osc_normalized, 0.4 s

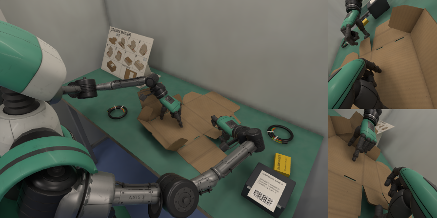R 663 -149 31, 12 44 -89, 19 87 46, 29, tips 17 17 107, 16 77 107, 6 44 74, -10 40 67, -21 39 60. L 560 39 14, 1 -2 -100, -38 92 -2, 68, tips 15 12 123, 15 -99 126, 7 -44 74, -10 -41 66, -21 -39 59. Base. Camera 150 -533 668, 42 65 -63, 82 -57 -5

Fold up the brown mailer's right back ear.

[-0.001, 0.123, 0.158, -0.124, 0.039, 0.025, 0.42, 0.000, 0.000, 0.000, 0.000, 0.000, 0.000, 0.000, 0.000, 0.000, 0.000, 0.000, 0.000, 0.000, 0.000, 0.000, 0.000, 0.000, 0.000, 0.000, 0.000, 0.000, -0.12, 0.000, 0.000, 0.000, 0.000, 0.000, 0.000, 0.000, 0.000, 0.000, 0.000, 0.000, 0.000, 0.000, 0.000, 0.000, 0.000, 0.000, 0.000]
